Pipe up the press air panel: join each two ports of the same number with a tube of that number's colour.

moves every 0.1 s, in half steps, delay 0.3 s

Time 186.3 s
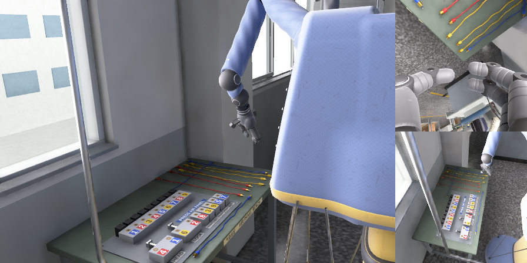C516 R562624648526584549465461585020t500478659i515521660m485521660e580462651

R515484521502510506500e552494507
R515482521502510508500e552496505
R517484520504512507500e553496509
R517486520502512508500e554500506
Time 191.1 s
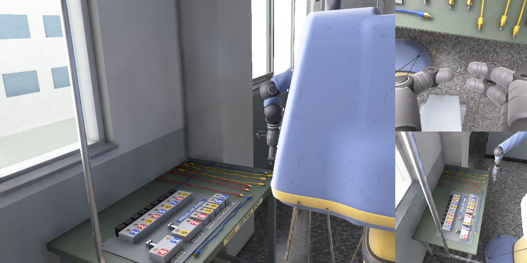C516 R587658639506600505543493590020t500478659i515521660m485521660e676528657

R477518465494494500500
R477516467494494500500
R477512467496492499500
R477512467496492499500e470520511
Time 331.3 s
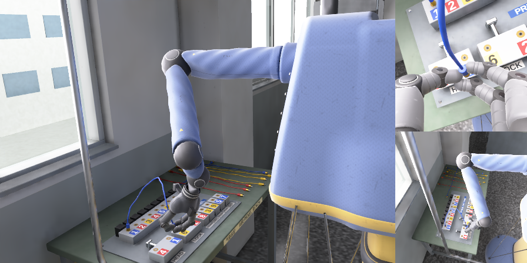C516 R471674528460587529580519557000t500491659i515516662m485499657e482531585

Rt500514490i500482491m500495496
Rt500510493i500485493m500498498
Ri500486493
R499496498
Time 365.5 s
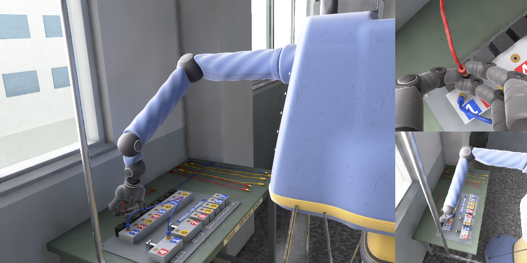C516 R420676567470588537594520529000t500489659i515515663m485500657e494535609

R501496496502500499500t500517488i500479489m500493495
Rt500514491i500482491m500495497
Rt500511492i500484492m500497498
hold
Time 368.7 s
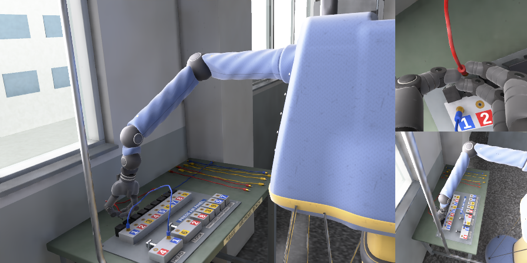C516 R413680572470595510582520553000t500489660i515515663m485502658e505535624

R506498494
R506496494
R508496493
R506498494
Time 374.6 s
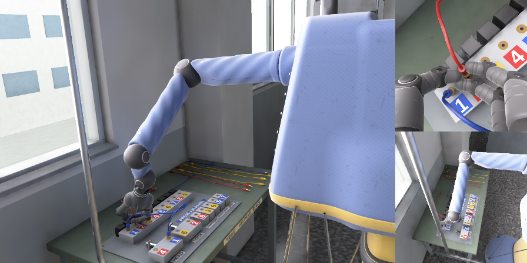C516 R426681564466584542593524526000t500490659i515515663m485500658e492540605

R500506494t500514491i500482491m500495497
R503508497t500516489i500481490m500493495
R506510498t500518487i500479488m500492494
R503510497t500520486i500477487m500490493
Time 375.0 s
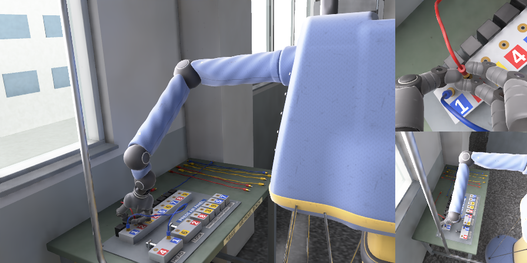C516 R426681564466584542593524526000t500490659i515515662m485500658e492541605

R500512494t500522484i500476486m500489492
R503512495t500522483i500475485m500488491
R507512496i500475486
hold
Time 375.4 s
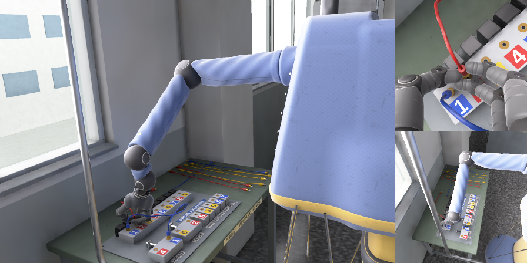C516 R426681564466584542593524526000t500490659i515515662m485499657e492541605

R503508497
hold
hold
hold
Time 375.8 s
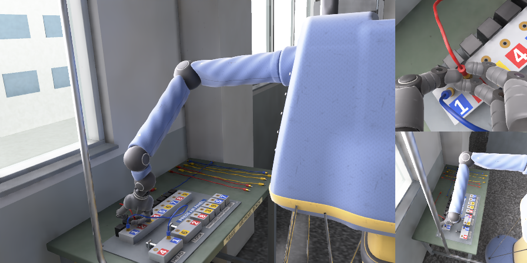C516 R426682563466584542593524526000t500490658i515515662m485499657e492542605

R505508494
R506508494
R510508491
R509508489
R511508488
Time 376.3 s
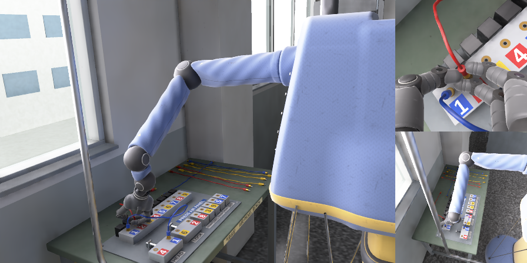C516 R426682563466584542593524526000t500490658i515515662m485499657e492542605

R511508488
R510508486
R512508486
hold
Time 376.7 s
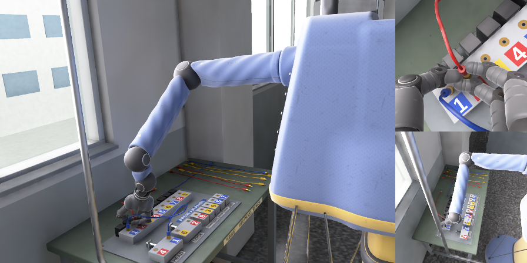C516 R427682563466584543593525526000t500490658i515515662m485498657e492542604

hold
hold
R507506489t500520485i500477487m500492493e499504498
R504502492t500509492i500487492m500503498e500500500
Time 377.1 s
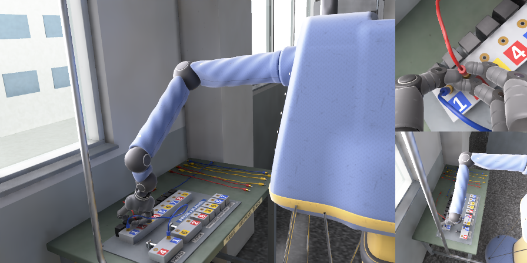C516 R427682562466584543593525526000t500490659i515515662m485498657e492542604

R504500492497500497500t500496498i500498497m500515502
R506498492494500495500t500491500i500503498m500519503
R504492492489500493500t500491501m500518504
R501486497484500488500t500493501i500503499m500513502
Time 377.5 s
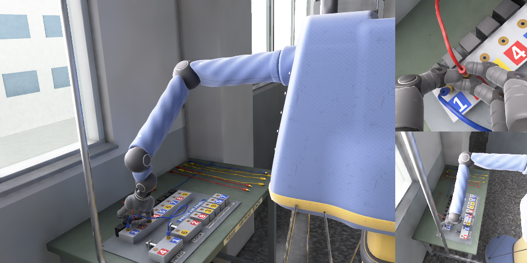C516 R427682563466584543593524526000t500489658i515515662m485500657e492541604

R500484500478500484500t500498501i500501500m500504501
R500484500475500481500m500499500
R500482500475500481500t500501500
R500482500476500482500
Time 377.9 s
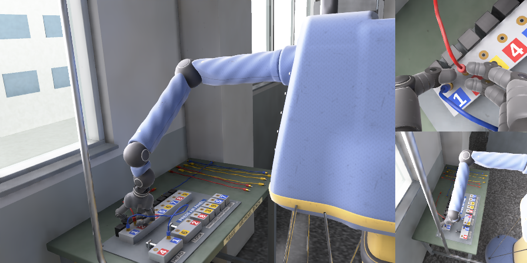C516 R428681562473590534595520524017t500480659i515518660m485520660e496539611

R499484498478500484500m500499500
R499486498481500487500
R501490497489500493500
hold
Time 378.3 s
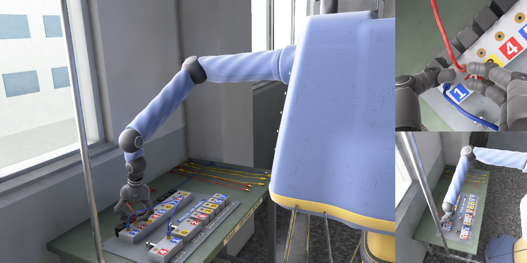C516 R428678562486597517597510522015t500481659i515518660m485518660e502538619

hold
hold
R497500505t500505500i500495500m500495500
R492500509
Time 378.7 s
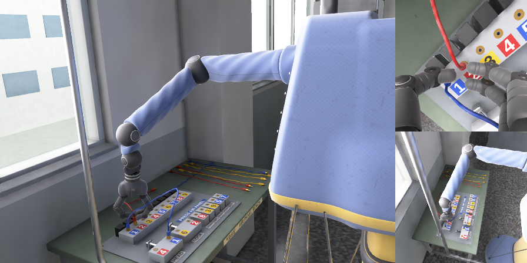C516 R429677562491599511598507521015t500481659i515518660m485518660e503538621

R495498506i500495500m500495500
Rt500504500i500495500m500495500
R501498497i500495500m500495500
R501502496t500504500i500495500m500495500
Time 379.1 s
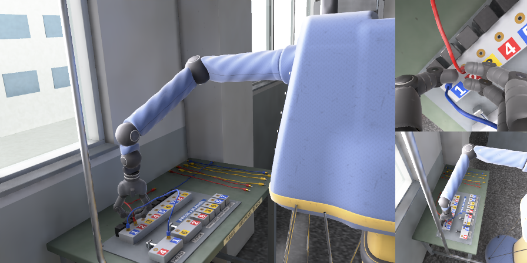C516 R427677563491599511598507521006t500485659i515513660m485513660e503538621

R504504492t500504500i500495500m500495500
R506508492t500504500i500495500m500495500
R506514492t500500499i500495500m500495500
R508518493t500502499i500498499m500499499
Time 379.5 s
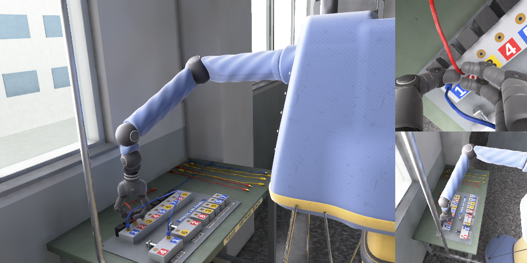C516 R428678563491599511598507521000t500489659i515508660m485508660e503538621

R507524496t500505498i500496498m500497498
R506526498t500509497i500495497m500495496
R504524499
R504526499i500494498
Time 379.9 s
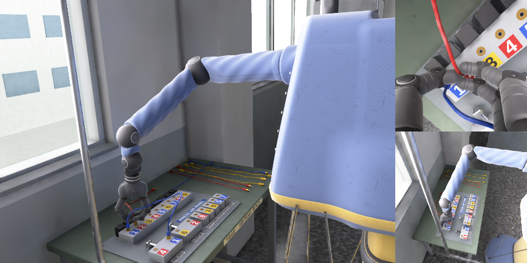C516 R428679562490599511597507521000t500491655i515506659m485504660e503540620

R504522499499500498500
hold
hold
hold
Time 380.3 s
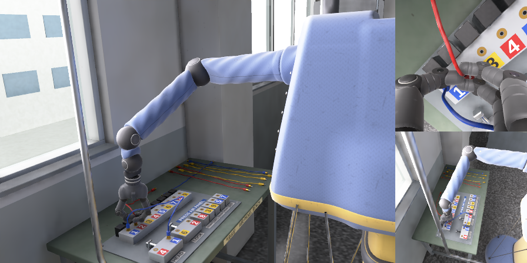C516 R428681562491599511598507521000t500493654i515505657m485503658e503541620

R506506498
R505494496e500496500
R505488496e501488502
R503486497
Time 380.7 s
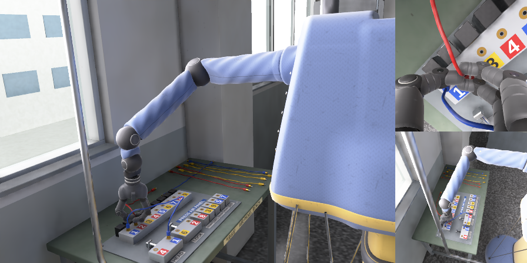C516 R428680562491599511598506521000t500493654i515505658m485503658e503541620

R503488497t500502499i500496497m500497498
Rt500504499i500495497m500496498
Rt500501500i500496498m500498499
Ri500497498
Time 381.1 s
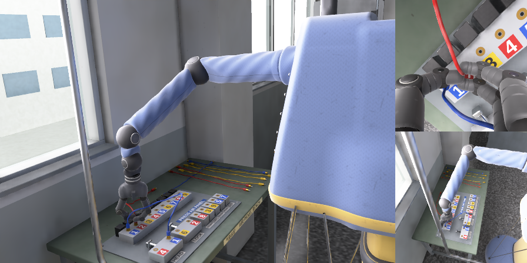C516 R429679562491599511598506521000t500493656i515506660m485504659e503539620

Ri500496498
Rm500497498
Rt500498500i500501498m500502499
Rt500491501i500509499m500510500
Rt500486502i500514499m500515500
